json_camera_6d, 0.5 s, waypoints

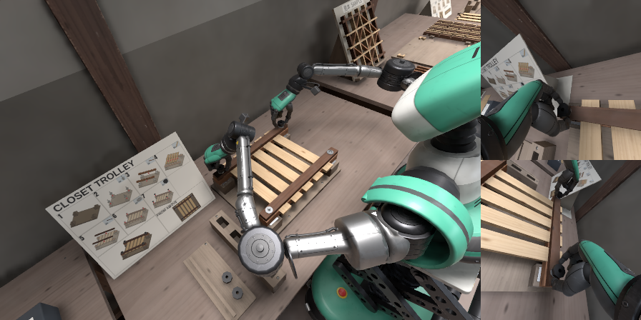R 174 -160 979, 10 67 74, -92 34 -18, 20, tips 15 22 124, 15 72 125, 6 43 71, -10 40 64, -22 40 58. L -74 26 841, 10 67 73, 96 12 -24, 20, tips 16 -23 124, 15 -72 125, 6 -44 70, -9 -40 62, -22 -39 57. Base. Camera 758, -10 -67 -73
{"right": {"position": [0.174, -0.160, 0.979], "rotation": [0.376, 0.660, -0.650, -0.921, 0.344, -0.183], "gripper": 0.020, "thumb": [0.015, 0.022, 0.124], "index": [0.015, 0.072, 0.125], "middle": [0.006, 0.043, 0.071], "ring": [-0.010, 0.040, 0.064], "little": [-0.022, 0.040, 0.058]}, "left": {"position": [-0.074, 0.026, 0.841], "rotation": [0.248, -0.731, 0.635, 0.964, 0.119, -0.240], "gripper": 0.020, "thumb": [0.016, -0.023, 0.124], "index": [0.015, -0.072, 0.125], "middle": [0.006, -0.044, 0.070], "ring": [-0.009, -0.040, 0.062], "little": [-0.022, -0.039, 0.057]}, "base": [0.000, 0.000, 0.000]}

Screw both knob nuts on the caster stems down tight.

{"right": {"position": [0.173, -0.160, 0.979], "rotation": [0.723, 0.456, -0.519, -0.683, 0.584, -0.438], "gripper": 0.015, "thumb": [0.015, 0.024, 0.124], "index": [0.015, 0.063, 0.125], "middle": [0.006, 0.043, 0.074], "ring": [-0.010, 0.040, 0.066], "little": [-0.021, 0.040, 0.058]}, "left": {"position": [-0.075, 0.026, 0.842], "rotation": [-0.174, -0.711, 0.681, 0.980, -0.192, 0.050], "gripper": 0.013, "thumb": [0.015, -0.026, 0.125], "index": [0.015, -0.064, 0.125], "middle": [0.006, -0.044, 0.074], "ring": [-0.010, -0.040, 0.066], "little": [-0.022, -0.039, 0.060]}, "base": [0.000, 0.000, 0.000]}
